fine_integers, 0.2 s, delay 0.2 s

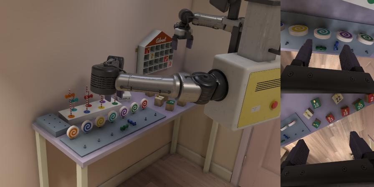R 544 -59 348, 0 0 -100, 0 -100 0, 94. L 453 407 150, 1 0 -100, 23 -97 0, 64. Base. Camera -728 986 764, 78 -48 -41, -50 -86 7
54423,-5850,34818,-31407,-2,3,9400,45289,40678,15005,-31175,-3688,-151,6368,0,0,0

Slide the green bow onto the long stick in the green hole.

54430,-5866,34810,-31414,1,-1,9400,38014,39736,9720,-31164,-4157,-35,6367,19,13,0
